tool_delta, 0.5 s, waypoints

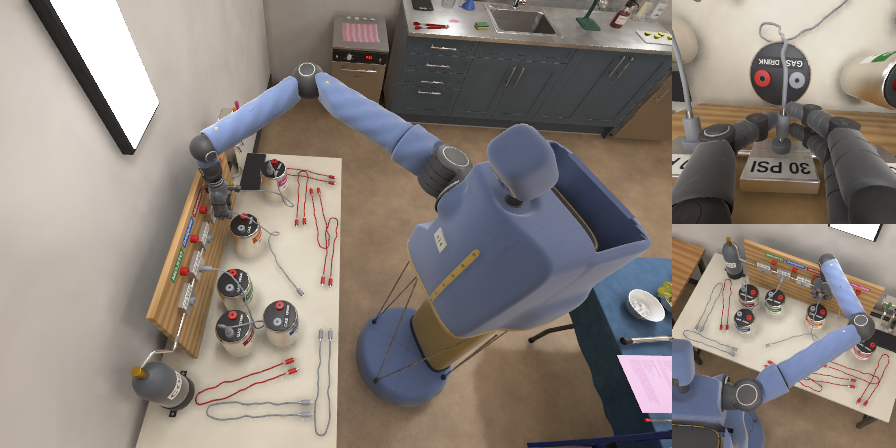R -381 1164 853, 4 100 0, -3 0 -100, 9, tips 0 -18 176, 15 11 178, -15 16 178. Base. Camera 1460, 5 82 57, 100 -6 0

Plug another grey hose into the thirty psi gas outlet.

R491500501500500500491t500523489i500481491m500481492 B500500500
